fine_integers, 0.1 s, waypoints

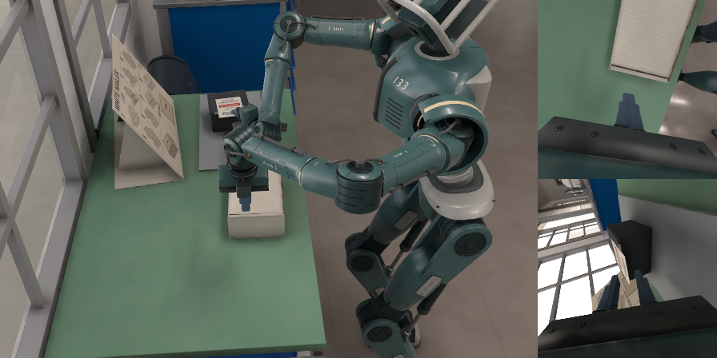R 515 -246 943, 39 -87 -31, -11 29 -95, 28. L 495 198 996, 0 -15 -99, -100 1 0, 0. Base. Camera 462 1377 2044, -2 -77 -64, -100 5 -3
51483,-24579,94304,-4783,23054,-16710,2759,49508,19808,99649,21305,-21625,1595,0,0,0,0

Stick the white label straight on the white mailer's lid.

51814,-25266,94106,-4800,23068,-16686,2459,49494,19777,99670,21325,-21689,1552,0,52,18,0
